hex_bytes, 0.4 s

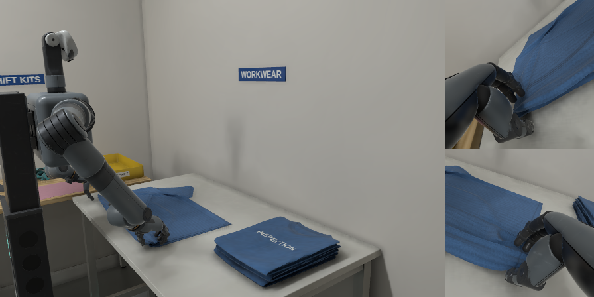R -271 574 1213, -13 90 41, 81 -14 56, 42, tips 17 17 124, 26 75 125, 6 75 124, -15 73 121. L -631 577 1727, 23 96 18, -78 29 -55, 43, tips 16 -17 123, 26 -76 124, 6 -76 124, -15 -74 122. Base. Camera 1405, -1 20 98, 100 3 0

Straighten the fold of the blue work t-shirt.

81C7A57DB8008008008F78008008007FB7F47FA8008008008008008008038517A98008008008F37FA7F1802800800800800800800800800800800800800
